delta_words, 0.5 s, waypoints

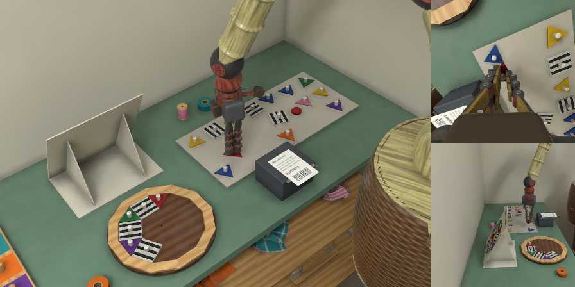R -2 984 1046, 1 100 1, -32 0 95, 11. Camera 1066, -3 68 73, 100 5 0

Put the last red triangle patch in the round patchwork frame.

R left 121 near 150 ccw 12 close 3
